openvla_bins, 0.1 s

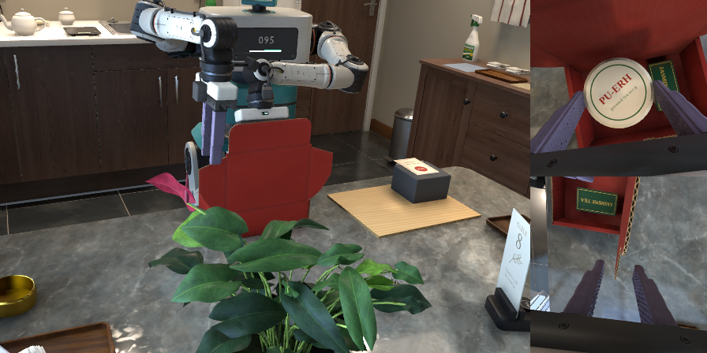R -117 -49 1171, -10 92 38, 42 39 -82, 42. L 6 -4 1345, 9 100 2, -93 10 -34, 99. Base. Camera 660, 5 -91 -40

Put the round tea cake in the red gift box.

128 128 128 128 128 128 84 127 143 134 128 128 128 177 128 128 128
